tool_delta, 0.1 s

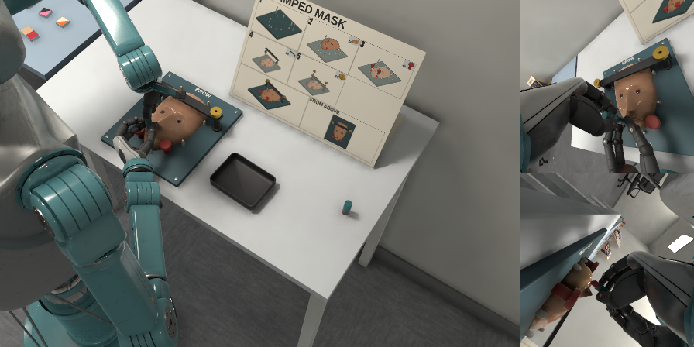R -247 1074 814, 40 12 91, -91 0 41, 10, tips 14 33 124, 24 58 125, 6 59 124. L -239 1034 829, -19 96 -19, -1 -20 -98, 8, tips 13 -32 124, 24 -53 125, 6 -57 126. Base. Camera 1154, 1 84 54, 100 -2 0

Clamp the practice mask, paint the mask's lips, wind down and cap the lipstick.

R501496500500501500490t504513496i499495498m500495499 L502503501500500500492t504484495i499507498m499510496 B500500500
